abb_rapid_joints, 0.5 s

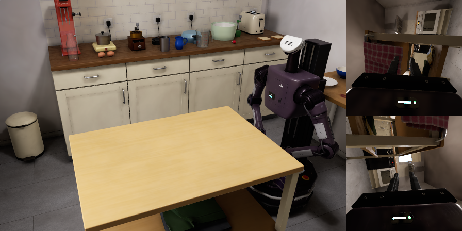R joints -14 29 -65 92 71 36 -65, 359 -96 526, 91 21 36, -37 0 93, 29. L joints -15 29 -63 92 69 37 -65, 359 98 525, 91 -20 36, 37 0 -93, 30. Torso joints 390. Base. Camera 1347 1368 1597, -32 -82 -47, -93 36 0
T_ROB_R: MoveAbsJ [-14.0,29.5,-65.3,92.3,70.5,36.1,-64.7], vmax, fine, tool0;
T_ROB_R: g_MoveTo 29.4;
T_ROB_L: MoveAbsJ [-15.3,28.7,-63.3,92.2,69.3,37.3,-65.4], vmax, fine, tool0;
T_ROB_L: g_MoveTo 30.3;
Set_torso [389.5];
Set_base [0.0,0.0,0.0];

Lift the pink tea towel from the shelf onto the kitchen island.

T_ROB_R: MoveAbsJ [-14.0,29.5,-65.4,92.4,70.5,36.1,-64.8], vmax, fine, tool0;
T_ROB_L: MoveAbsJ [-15.4,28.7,-63.2,92.2,69.4,37.3,-65.3], vmax, fine, tool0;
Set_base [0.0,75.6,0.0];
